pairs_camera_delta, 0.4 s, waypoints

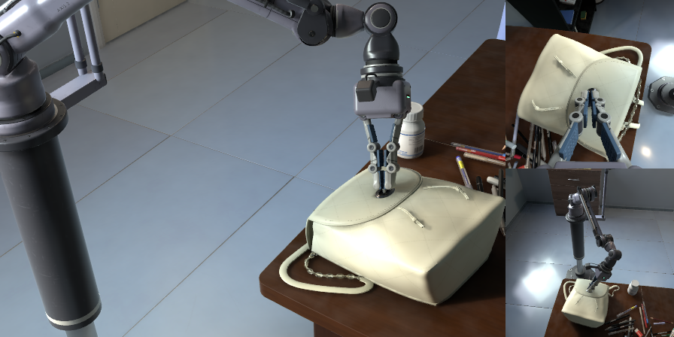R 201 14 1092, 3 100 5, -89 1 45, 3. Camera 750, -7 -83 -56

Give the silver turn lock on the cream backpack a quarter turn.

position x=+2 y=+0 z=-1 rotation rx=+5.4 ry=+21.6 rz=+10.2 grip=-3
